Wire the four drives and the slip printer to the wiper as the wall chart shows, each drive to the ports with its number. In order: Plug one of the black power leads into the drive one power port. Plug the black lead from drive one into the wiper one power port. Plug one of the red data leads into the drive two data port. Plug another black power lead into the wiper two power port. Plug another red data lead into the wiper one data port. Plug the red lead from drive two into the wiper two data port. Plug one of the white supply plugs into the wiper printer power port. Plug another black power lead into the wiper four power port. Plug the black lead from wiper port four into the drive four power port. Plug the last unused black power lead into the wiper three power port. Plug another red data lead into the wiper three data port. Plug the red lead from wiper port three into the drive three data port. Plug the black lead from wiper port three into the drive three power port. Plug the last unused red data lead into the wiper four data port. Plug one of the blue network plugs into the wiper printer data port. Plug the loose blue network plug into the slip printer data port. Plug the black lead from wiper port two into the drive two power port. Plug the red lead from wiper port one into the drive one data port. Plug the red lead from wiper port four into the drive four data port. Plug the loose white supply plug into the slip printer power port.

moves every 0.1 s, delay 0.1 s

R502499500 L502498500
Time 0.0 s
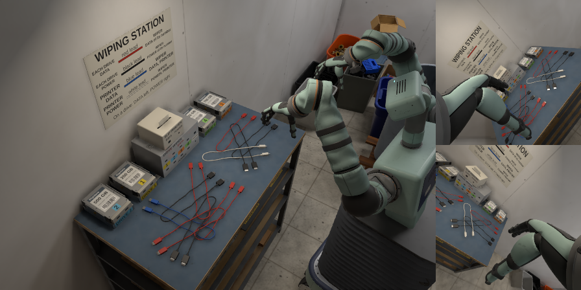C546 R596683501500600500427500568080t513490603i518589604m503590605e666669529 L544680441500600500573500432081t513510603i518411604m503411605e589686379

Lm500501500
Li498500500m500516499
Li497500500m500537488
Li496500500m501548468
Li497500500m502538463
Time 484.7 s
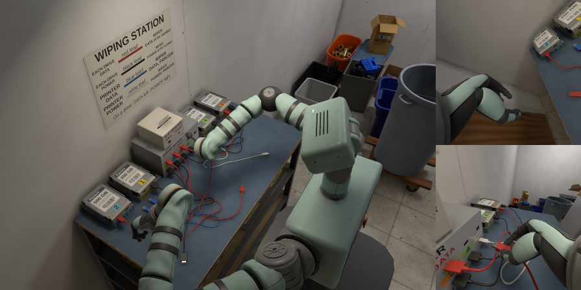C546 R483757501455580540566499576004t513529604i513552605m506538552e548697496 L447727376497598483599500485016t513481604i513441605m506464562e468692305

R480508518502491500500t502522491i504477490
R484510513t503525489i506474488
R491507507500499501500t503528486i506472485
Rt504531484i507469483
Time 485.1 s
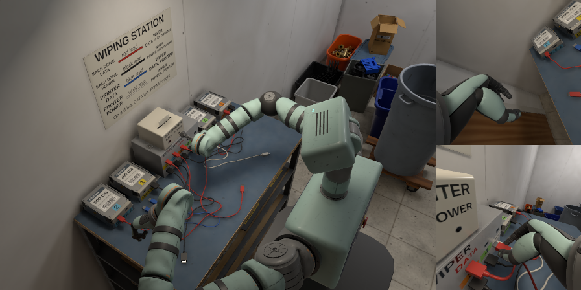C546 R475761508452580536556496583003t513529604i513551605m506538552e548703495 L447727376497598483599500485016t513481604i513441605m506464562e468692305

Rt503528486i506472485
Rt502521491i504479490
R501498500501499500500t501514495i502486495
R499498501502493497500
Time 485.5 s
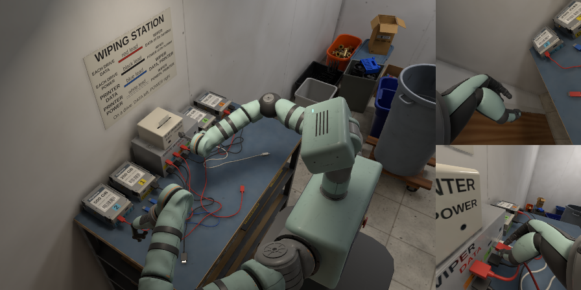C546 R475762508452580536556496583003t513529604i513551605m506538552e548703495 L447727375497598483599500485016t513481604i513441605m506464562e468692305

R498498503503488494500t501513495i502486495
R498498504502490496500t501513496
R498498503501495499500
R499498503t501515495
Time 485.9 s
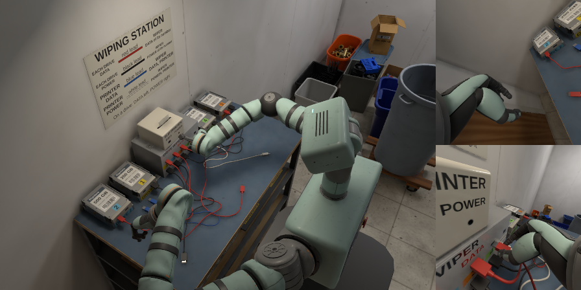C546 R473761509452582532544490589004t513528604i513551605m506538552e549703496 L447727376497598483599500485016t513481604i513441605m506464562e468692305

R501499502500502501500
R501499502500504501500t502519493i503483493
R500500502500506500500t504522491i504479491
R500499501500508500500t504525489i504477489
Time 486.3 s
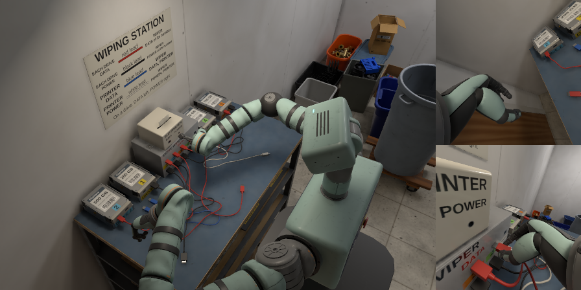C546 R473762510453581534547491588004t512528604i513551605m506538552e548704495 L447727375497598483599500485016t513481604i513441605m506464562e468692305

R499498501500509500500t505528487i505474487
R498498500500509500500t507531485i506472485
R497498499500507501500t508531484i506470483
R497499500500504501500i506470483
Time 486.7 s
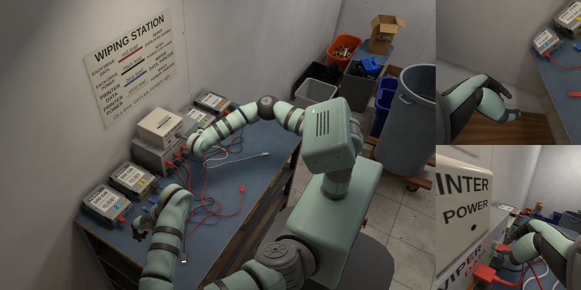C546 R473761509458582539558491581003t510529604i513551605m506538552e544705491 L447727375497598483599500485016t513481604i513441605m506464562e468692305

Rt508530485i506472485
Rt508529486i506473486
Rt508527487i506474487
Rt508526488i505475488
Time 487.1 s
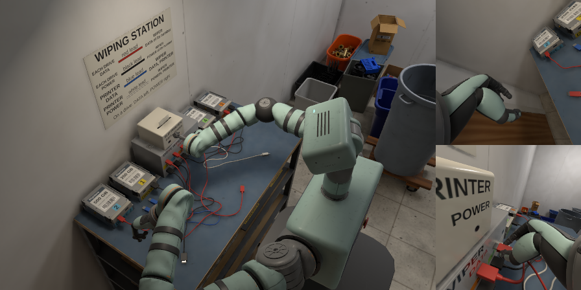C546 R472761509458581540559491580003t511529604i513551605m506538552e543705491 L447727375497598483599500485016t513481604i513441605m506464562e468693305

Ri505476488
Rt507525489
Ri505477489
hold
